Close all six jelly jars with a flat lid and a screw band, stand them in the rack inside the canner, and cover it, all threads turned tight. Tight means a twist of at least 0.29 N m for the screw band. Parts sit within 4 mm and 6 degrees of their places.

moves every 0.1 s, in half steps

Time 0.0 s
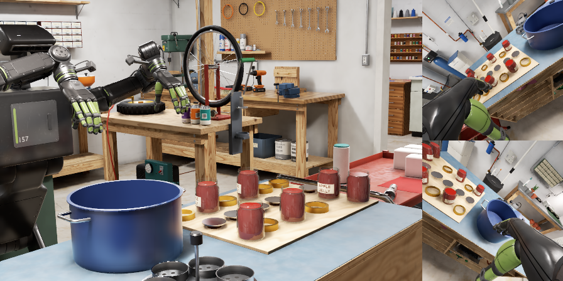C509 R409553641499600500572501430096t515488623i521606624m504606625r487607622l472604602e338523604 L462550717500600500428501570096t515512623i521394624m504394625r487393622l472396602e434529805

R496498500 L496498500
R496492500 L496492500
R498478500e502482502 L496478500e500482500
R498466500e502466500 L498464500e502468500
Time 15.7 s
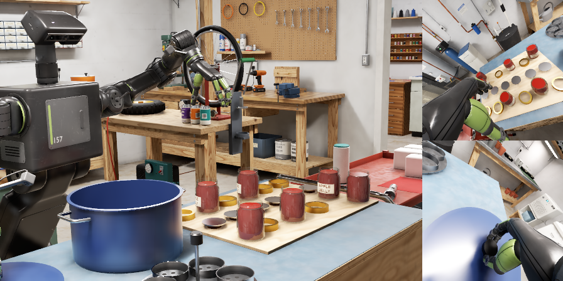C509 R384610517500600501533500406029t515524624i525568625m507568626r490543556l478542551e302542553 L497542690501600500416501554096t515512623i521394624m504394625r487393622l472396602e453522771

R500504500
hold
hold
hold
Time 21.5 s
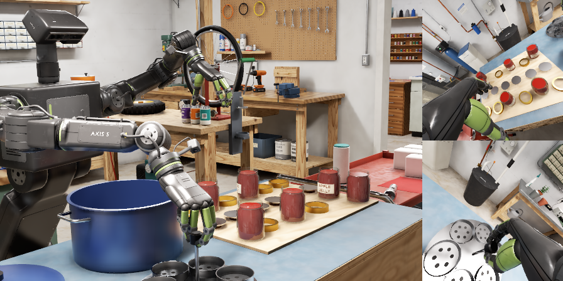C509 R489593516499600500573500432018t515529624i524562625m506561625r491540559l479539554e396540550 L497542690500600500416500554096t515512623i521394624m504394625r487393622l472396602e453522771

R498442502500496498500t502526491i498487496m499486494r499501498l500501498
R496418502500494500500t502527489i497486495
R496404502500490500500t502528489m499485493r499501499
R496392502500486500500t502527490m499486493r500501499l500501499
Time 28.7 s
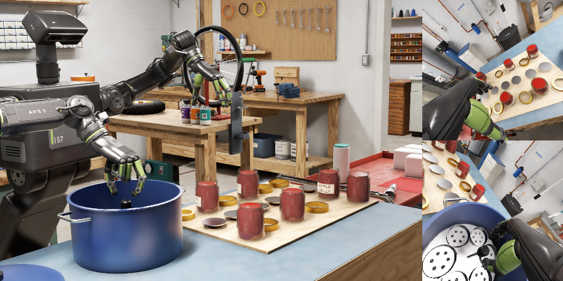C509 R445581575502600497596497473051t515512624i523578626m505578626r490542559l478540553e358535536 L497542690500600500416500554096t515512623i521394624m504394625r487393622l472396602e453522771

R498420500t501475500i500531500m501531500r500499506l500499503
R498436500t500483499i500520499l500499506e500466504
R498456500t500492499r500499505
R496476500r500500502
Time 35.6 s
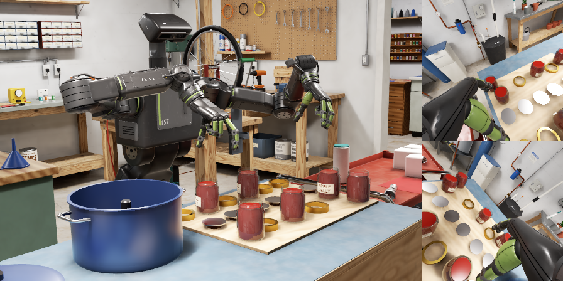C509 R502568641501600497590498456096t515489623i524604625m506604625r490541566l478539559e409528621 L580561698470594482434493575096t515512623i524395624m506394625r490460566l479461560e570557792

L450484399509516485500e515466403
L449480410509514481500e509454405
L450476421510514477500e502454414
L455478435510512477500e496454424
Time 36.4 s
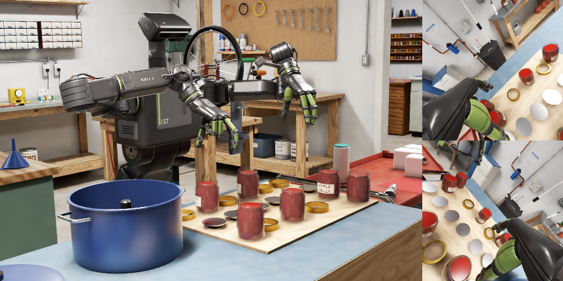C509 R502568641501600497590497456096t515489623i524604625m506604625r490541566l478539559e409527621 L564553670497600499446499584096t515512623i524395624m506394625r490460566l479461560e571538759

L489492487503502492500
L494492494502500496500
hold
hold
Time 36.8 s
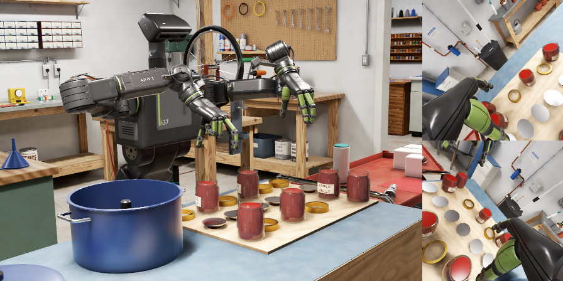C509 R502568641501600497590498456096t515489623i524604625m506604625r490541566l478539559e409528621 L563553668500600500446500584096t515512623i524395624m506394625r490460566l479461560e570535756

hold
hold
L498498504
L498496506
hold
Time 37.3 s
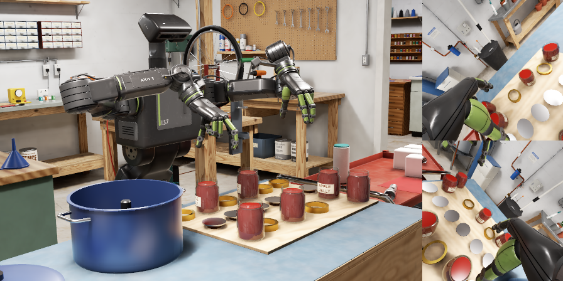C509 R502568641501600497590498456096t515489623i524604625m506604625r490541566l478539559e409528621 L563553668500600500446500584096t515512623i524395624m506394625r490460566l479461560e570536757

hold
hold
R510506503 L505494510500496500500t500498501i500501501m500502500
R522518504500502500500 L512488521500492500500
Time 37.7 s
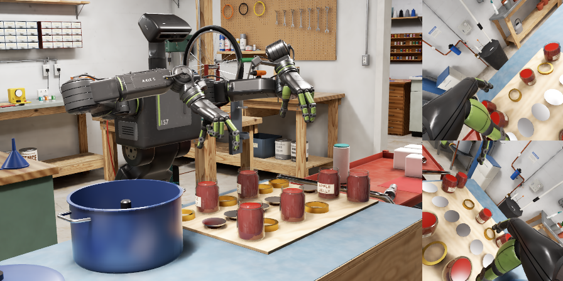C509 R503570641501600497589498455096t515489623i524604625m506604625r490541566l478539559e410528621 L564552670500600500445499583096t515511623i524395624m506395625r490460566l479461560e570535757

R539538507 L525486542500484500500
R551558510500502500500 L539488561500476500500
R561580512502504502500 L550498579500470498500
R567594511502506500500 L552512584500466500500
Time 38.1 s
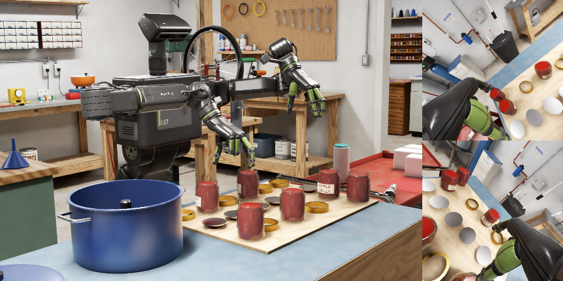C509 R515585643500600499588499453096t515489623i524604625m506604625r490541566l478539559e422533620 L573551684500600500430500571096t515510624i524398625m506396625r490460566l479461560e572535767

R567600511500504500500e577544506 L544538573500464500500
R563598509500504500500 L532562552500464500500e503524544
R553584506502504500500 L516590529500464500500
R540564505 L505606510500466500500
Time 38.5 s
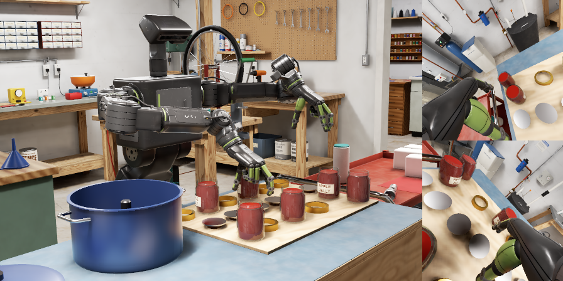C509 R529605645499600500587501451096t515489623i524604625m506604625r490541566l478539559e438543622 L580567693500600499413500549096t515510624i524398625m506396625r490460566l479461560e573541778

R526542502500502498500 L498622502502466500500
R512522501 L496622500502464498500
R504508502 L494618500500466498500e493550480
L496610500500468500500e491548481
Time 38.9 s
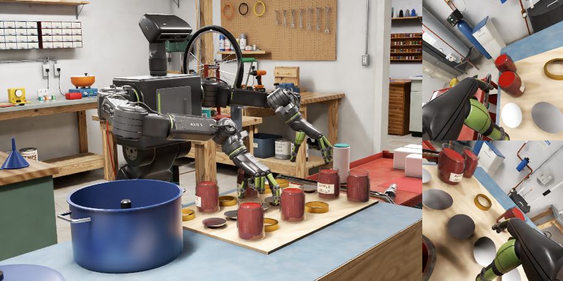C509 R532609645500600500587500450096t515489623i524604625m506604625r490541566l478539559e442547624 L580594693500600500403500524096t515510624i524398625m506396625r490460566l479461560e572553775

L498592500500474500500e491542481
R496500500 L498570502500480500500
L498538500500488500500
L498518500500494500500
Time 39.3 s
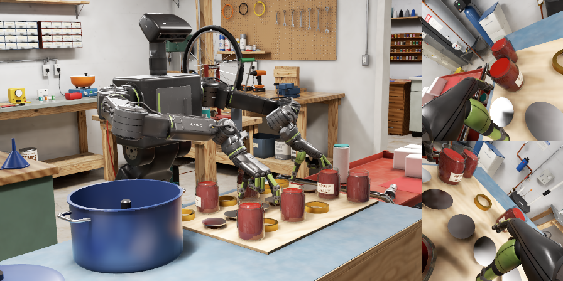C509 R532610645500600500587500450096t515489623i524604625m506604625r490541566l478539559e442547624 L580608693500600500401500512096t515510624i524398625m506396625r490460566l479461560e570561772

hold
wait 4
L496496500
hold
hold
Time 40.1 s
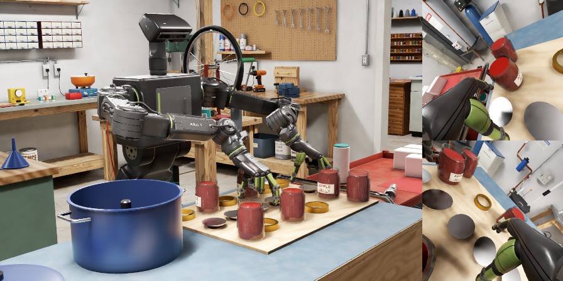C509 R532610645500600500587500450096t515489623i524604625m506604625r490541566l478539559e442547624 L579608693500600500401500511096t515510624i524398625m506396625r490460566l479461560e570561772

L498498500
hold
R498502502t500505501i500495500m500494500 L498502500t500492501i500504500m500506500
R498518500t500511501i500489500m500488500 L496520502t500486501i500510500m500512500
R496532500500502500500t500514501m500488500 L496538504500498498500t500487501m500512500
R496524500t500511500i500494499m500488500 L496528502t500490500m500512500
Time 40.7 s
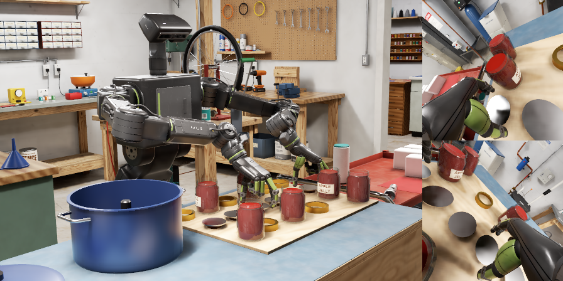C509 R531614645500600500586500449079t515499625i523593626m506594625r490541566l478539559e442549624 L579613693500600500401500511077t515498625i523408627m506406625r490460566l479461560e569564772

Rt500510500i500492499m500489500 Lt500492500i500507499m500511500
Rt500504500i500495500m500495500 Lt500497500i500509500m500505500
R498498502t500504500m500496500 Lt500497500i500504500m500504500
Rt500499500m500499500 Lt500502500i500504500m501500500
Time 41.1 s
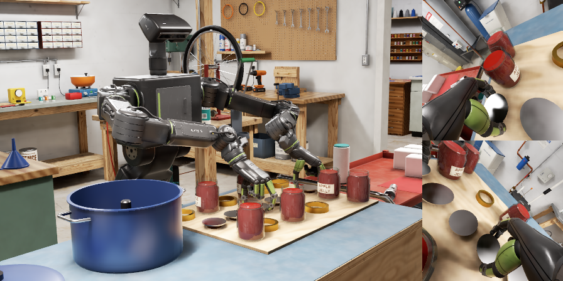C509 R531615645500600500586500449065t515507625i523587625m506586625r490541566l478539559e442550624 L579614693501600500401501510064t515493625i524414626m506414625r490460566l479461560e569564772

Rt500501500r500500499 Lt500499500i500499500m500501500r500499499l500500499
Rl501501499 Lr500499498
Rr500500498 Lm500501500l500500498
R498496500l501501498 L498496502r500500498
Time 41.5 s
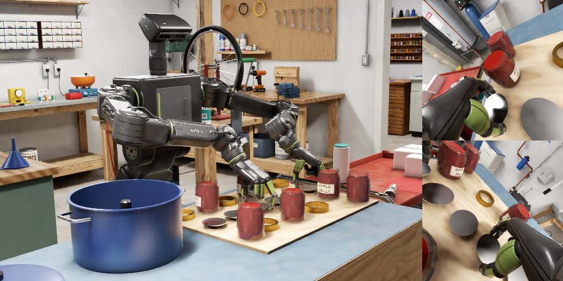C509 R531615645500600500586500449065t515506625i523587625m506585625r490541565l479539559e442550624 L579614693501600500401501510065t515494625i524414626m506414625r490459565l478461559e569564772

R498492500l500500499 L498492502
R500484500 L500486502500502500500
R502476498i500499500 L504478502500504500500
R506456494 L516460503500512500500
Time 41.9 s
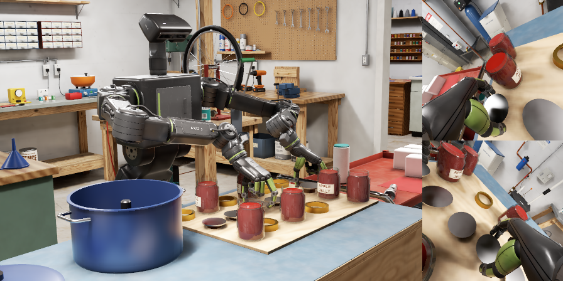C509 R532612645500600500586500449065t515507625i523587625m506585625r490541564l479540558e442549624 L580612694501600500401501512065t515494625i524414626m506415625r490460564l478461558e570563772

R509436485 L529440506500522500500
R516412479e504450500 L543420511500530500500e511454539
R524400472e512444501 L553408510500538500500e511444545
R535404459e517456507 L562406499500544500500
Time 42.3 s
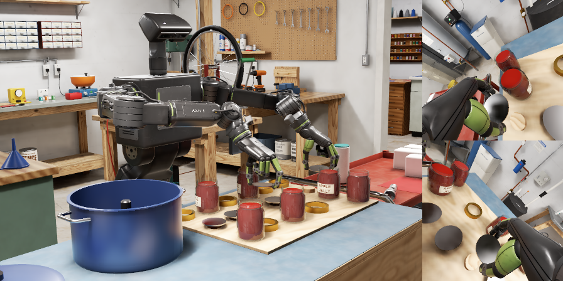C509 R536594640500600500586500449064t515507625i523586625m506585625r490541564l479540558e443539624 L589595695501600500406501533065t515494625i524414626m506415625r490460564l478461558e572553781

R542424449e523468510 L561420483500546500500
R553448434e535478515 L561440455500546500500
R559472427500500500500 L559462431500546500500
R551488436 L555482410500546500500
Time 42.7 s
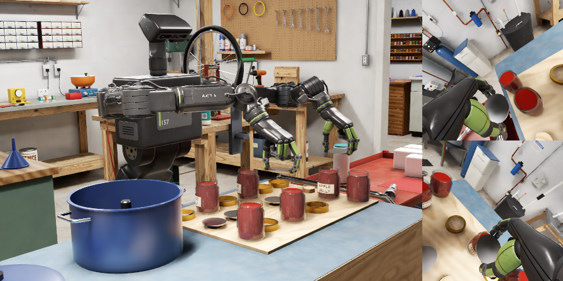C509 R548583627499600500586500449064t515507625i523586625m506585625r490541564l479540558e450534627 L603582686500600500423499564065t515494625i524414626m506415625r490460564l478461558e573547777

R538496451 L551492398498544498500
R520500468 L541498407498538498500
R505498486 L533498425500532498500
L519496453500522498500
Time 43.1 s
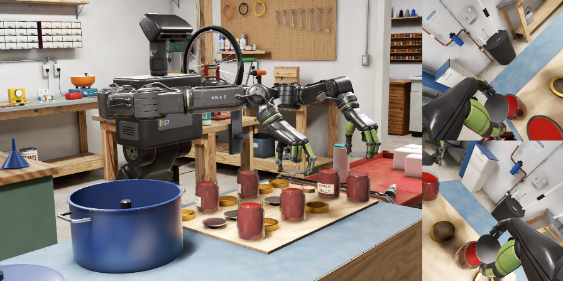C509 R554583619499600500586501449064t515507625i523586625m506585625r490541564l479540558e456535630 L614581667499600500445500584065t515494625i524414626m506415625r490460564l478461558e570546755

R498496502 L508498473500512498500
L501500490
R498498502
hold
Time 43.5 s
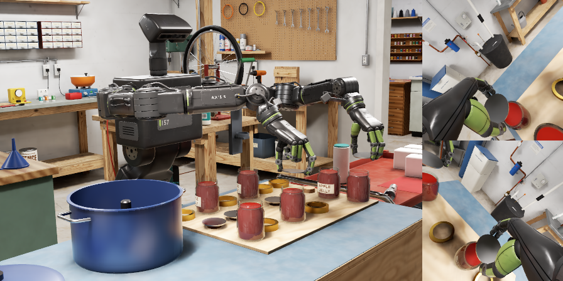C509 R555582619500600500586500449064t515507625i523586625m506585625r490541564l479540558e456535630 L616581663500600500450500586065t515494625i524414626m506415625r490460564l478461558e568545750

hold
hold
hold
L496500502
hold
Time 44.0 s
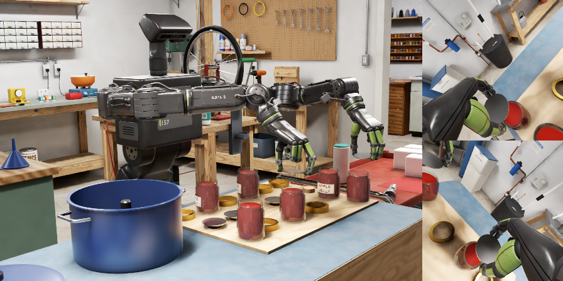C509 R554582619500600500586500449064t515507625i523586625m506585625r490541564l479540558e456535630 L616582663500600500450500586065t515494625i524414626m506415625r490460564l478461558e568546750

L496498502
hold
hold
R496506504 L492506503
R494516506 L488514503
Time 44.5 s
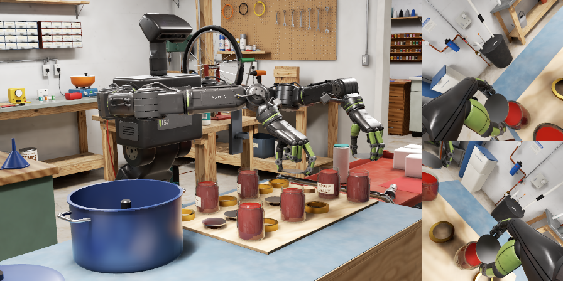C509 R554583619500600500586500449064t515507625i523586625m506585625r490541564l479540558e456536630 L615582663500600500449500586065t515494625i524414626m506415625r490460564l478461558e568546750

R495526510502500500500 L484526503500502500500
R493534513 L482532503
R493538511500498500500 L482534505
R495534508 L484532503
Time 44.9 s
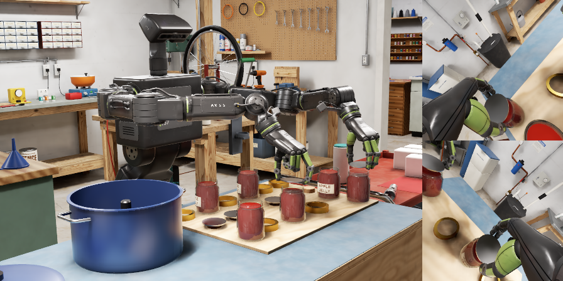C509 R554590621500600500586500450064t515507625i523586625m506585625r490541564l479540558e455540629 L612589664500600500450500587065t515494625i524414626m506415625r490460564l478461558e569550753

R496524506 L490524503
R496514502 L496514502
R496506502 L496506500
L496502500
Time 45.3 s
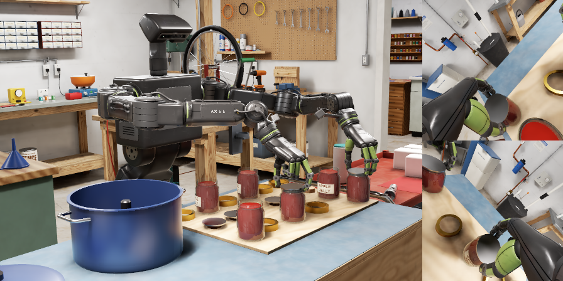C509 R553595622500600500587500450064t515507625i523586625m506585625r490541564l479540558e455542629 L612594664500600500450500587065t515494625i524413626m506415625r490460564l478461558e568553754

hold
R498500500
Lt501499500
hold
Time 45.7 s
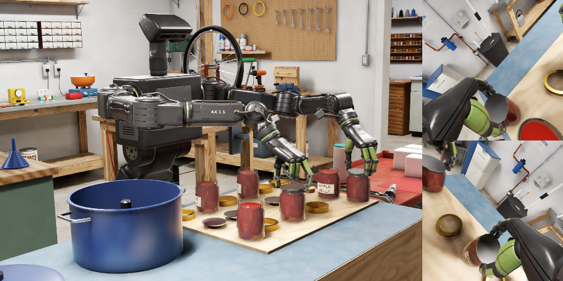C509 R553595622500600500587500450064t515507625i523587625m506585625r490541564l479540558e455542629 L612594664500600500450500587065t515493625i524413626m506415625r490460564l478461558e568553754

hold
Lt499500500
R496496502t500499500i500501500m500501500 L496496502t499501500i500499500m500499500e500492496
R496488502t500496500i500504500m500504500 L496490502500498500500t499504500i500496500m500496500
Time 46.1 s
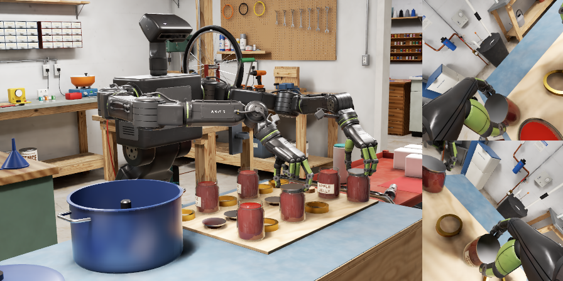C509 R553595622500600500587500450065t515506625i523587625m506586626r490541564l479540558e455542629 L612594664500600500450500587066t515494625i524413626m506414625r490460564l478461558e569552754

R494478502500498500500t500494500i500506500m500506500 L494478504t500506500i500494500m500494500
R491458509500496500500t500484499i500516500m500518500r500500501l500500501e494478498 L485462513500494498500t500516499i500484500m500482500r500500501l500500501
R483442515500492500500i500513500r500500502e486470495 L474448524500486498500r500500502
R470440528500488500500e473470490 L455446539500478500500l501500502
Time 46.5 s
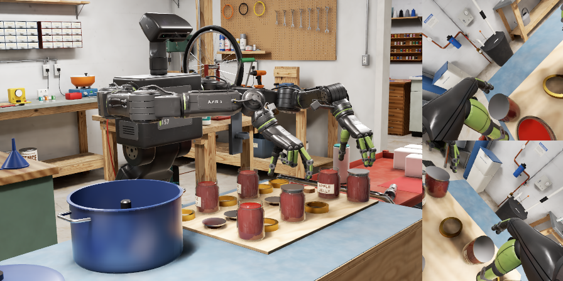C509 R551585624500600500589500454096t515491624i523603625m506603626r490540565l478540558e453537628 L608586667501600500443500582096t515509624i524397625m506397626r490460565l478461558e570549759

R455452541500486500500i500502499l500500501 L438450557500472502500
R446478554500482500500 L423462570500466500500r500500501
R434514563502480500500 L414480579502464500500
R427542570502480500500e442516480 L408494585502464502500i500498499
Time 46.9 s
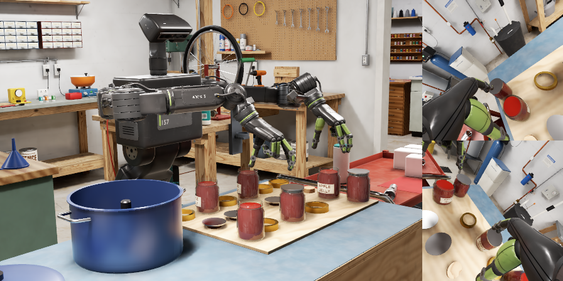C509 R538584637500600500594500467096t515490624i524604625m506604626r490541566l478539559e442535624 L591579683501600499424501565096t515510624i524398626m506395625r490460566l479461560e573547773

R425556572500480500500 L408500585502462502500
R423564576500480502500 L410514583502462502500e499502534
R422566578502480502500 L415530576502464502500e498508524
R425562574502482500500 L425552568502464502500e499518516
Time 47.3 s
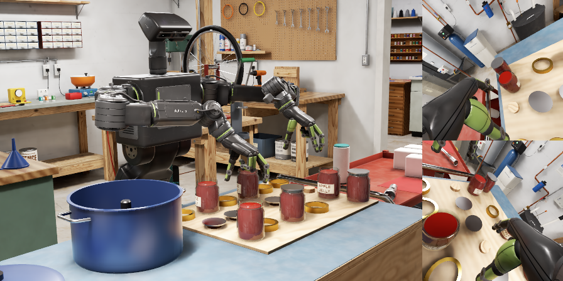C509 R521598653500600500598500481096t515490624i524604625m506604626r490541566l478540559e431540621 L572584700501600499409501542096t515510624i523400626m506395625r490460566l479461560e572548783

R427560572500482500500 L432572563502462502500
R438550561500484502500 L440582557502464500500
R453536546500488502500 L446586550502466500500
R470524530500492500500 L455576541502472502500
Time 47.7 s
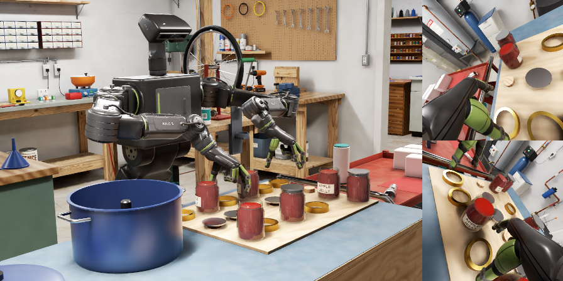C509 R509608665500600500600500492096t515490624i524604625m506604626r490541566l478540559e425548620 L559602712501600500401501516096t515510624i523400626m506395625r490460566l479461560e571557783

R483512515 L464558531502480502500e495524490
R492504507 L479534518500486500500e499504490
L489514509e502496494
L494504504e500496496
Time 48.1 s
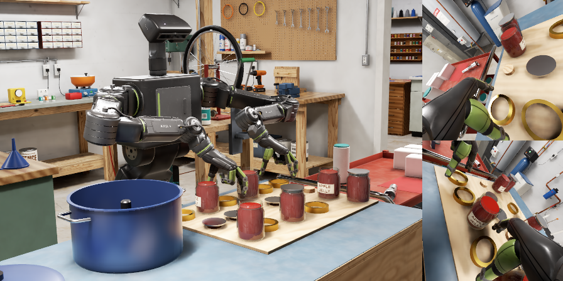C509 R508609666500600500600500493096t515490624i524604625m506604626r490541566l478540559e424550620 L555609715501600499400501508096t515510624i523400626m506395625r490460566l479461560e571560782

hold
hold
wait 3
L500498500
R500498502
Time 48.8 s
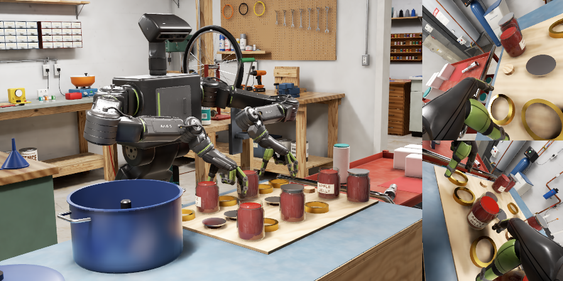C509 R508609666500600500600500493096t515490624i524604625m506604626r490541566l478540559e424550620 L555609715500600500400500508096t515510624i523400626m506395625r490460566l479461560e571559782

hold
hold
L498498502
R498502500t500508501i500494501m500495500 L498502502t500492501i500501499m500505500
R496522498t500514501i500485501m500489500 L502522502502498502500t500486501i500508499m500512500
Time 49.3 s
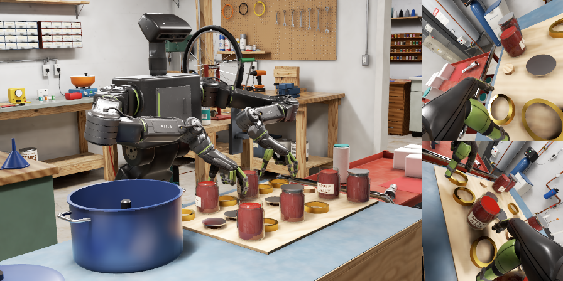C509 R508610666500600500600500493093t515494624i523601625m506602625r490541566l478540559e424550620 L556610715500600500400500508091t515506624i523402627m506398625r490460566l479461560e571559782

R496540498500498500500m500489500 L504538502
R496530500t500510500i500489500m500488500 L502528500t500490500m500512500
R498510500t500510500i500491500m500488500 L500508500t500490500i501507499m500512500
R498500500t500504500i500496500m500490500 Lt500499500i501500500m500501500
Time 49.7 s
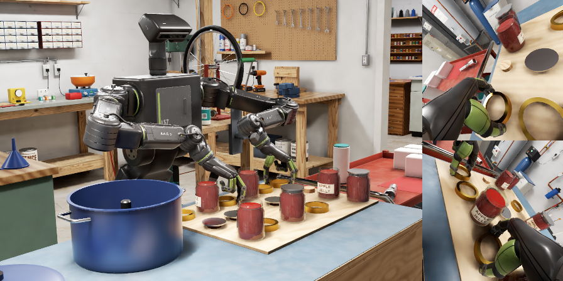C509 R508616666500600500600500493066t515506625i524587626m506587626r490541566l478540559e423553621 L556615715500600501400500507067t515493625i524411625m506412626r490460566l479461560e570562782

Rt500499500i500501500m500495500 Lt500494500i500504501m500501500r500500498l500500499
Rt500504500i500499500m500500499 Lt500490499i499503500m500502499r500500497l500500497
Rt500510500i500498500m500499499r500500498l501500498 Li499505500m500504499l501500497
R498492502t500513500i500495500m500498499r500500497 L500494500i500506500m500505500r500500497
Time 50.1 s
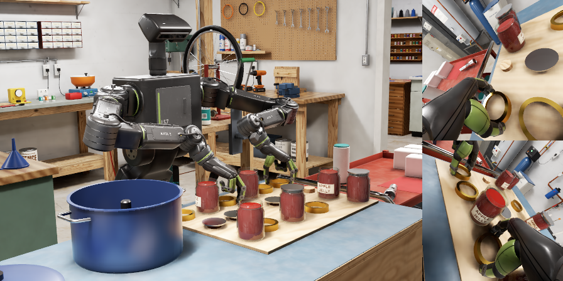C509 R508616666500600500600500493066t515506625i524587626m506588625r490541565l479540558e423553621 L556615715500600501400500507066t515492624i524411625m506411625r490460563l479461557e570562782

R498484502t500511500m500496500l501500497 L502486498500498500500t500491500i500507500m500506500r500500497l501499497
R498464500m500494500r500500497e504470498 L511472489500496500500
R500444500i499494500r500500497l500500498e502462496 L524458476500494500500t501490500r500500497
R504424498l500500498e502454496 L541444463500492500500t501489500r500499497l500500498e508466475
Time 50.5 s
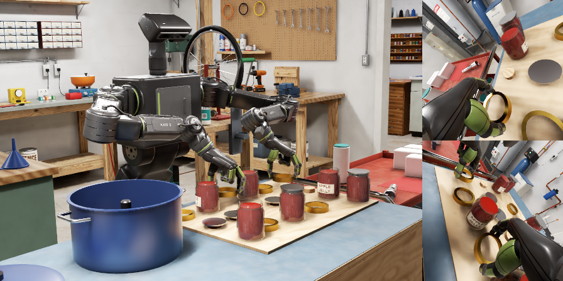C509 R508606666500600500600500493065t515507625i524587626m506587625r491540561l479540556e423548620 L561608711499600501400499503065t515492624i524412625m506412625r490460560l479460554e571559780

R511412489500496500500r499500497l500500498 L557434452500490500500e512440467
R526418474500490502500 L566426441500488498500r500499497l500500498e511424459
R543434459500484502500t501510500r500501497l500501498 L572422437500486498500e505436454
R564452439500478500500 L575426434500484500500e498454448
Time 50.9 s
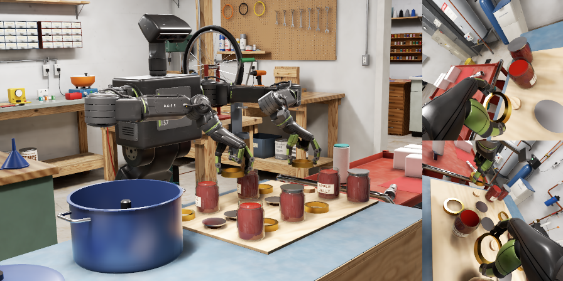C509 R516590659499600500600501503065t515507625i524587626m506587625r490541558l479540553e424538620 L576592698499600501400499493065t515492624i524412625m506412625r490459557l479460552e573546772

R581468424500472500500 L577434432498484500500r500499499l500499499
R588478417500470500500r500501498l500501498 L579450428498486498500
R588486417500470500500 L583468428500486498500
R582484420500470498500 L581482430500486498500r499499499l500499499
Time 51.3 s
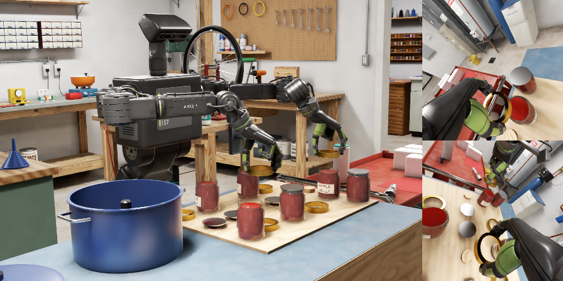C509 R536586640499600501597501525065t515507625i524587626m506587625r490542556l478541551e436538622 L595582682499600501402499482065t515492624i524412625m506412625r490458557l478459551e570540757

R575486426500474498500r499501499 L575494434500488498500
R565488435498478498500 L566498443498490496500e466490422
R554488446498480498500e583506538 L555498454498492496500
R545488455498482498500e586498548 L547498460498492498500e458504421
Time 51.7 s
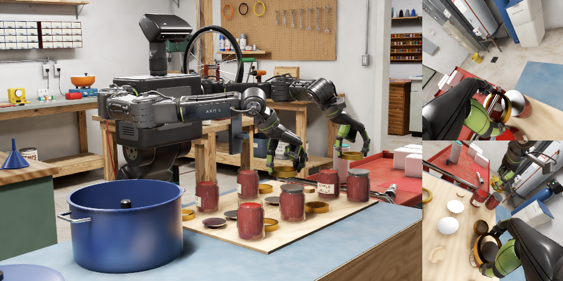C509 R550583627499600501591500541065t515507625i524587626m506587625r490542556l478541551e454541629 L609581670499600500403499474065t515492624i524412625m506412625r490457556l478458551e563537740

R537490463498486498500e580496548 L536498469500494498500
R526498472498490500500e574496553 L523506480502496498500
R513494485 L513500489
hold
